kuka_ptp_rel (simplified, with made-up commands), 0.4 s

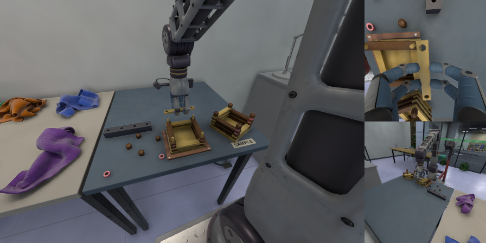R joints -4 4 116 0 60 10, 734 26 86, 0 0 -100, 99 -11 0, 15, tips 18 -16 130, 18 14 130, -18 16 130, -18 -15 130. Torso joints 192. Base. Head -20 39. Camera 330 161 375, 73 -27 -63, -34 -94 0

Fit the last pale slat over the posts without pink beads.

PTP_REL {A1 -0.60, A2 -2.19, A3 5.07, A4 0.00, A5 -2.88, A6 3.14}
GRIP(0.5)
